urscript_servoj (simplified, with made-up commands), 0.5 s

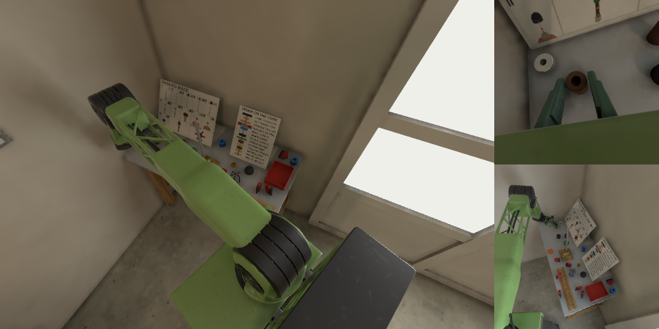R joints -2 84 65 -75 48 -43, 1079 -139 30, 21 -71 -67, -96 -29 0, 38. Torso joints 873. Base. Camera -7 143 1066, 43 -42 -80, -70 -71 0
servoj([-0.0337, 1.4618, 1.1356, -1.3146, 0.8381, -0.7453])
rq_move(161)
set_torso([0.873])
set_base([0.000, 0.000, 0.0000])

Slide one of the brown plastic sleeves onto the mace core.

servoj([-0.0337, 1.4735, 1.1245, -1.3162, 0.8376, -0.7445])
rq_move(198)
set_base([0.000, 0.000, -0.0002])
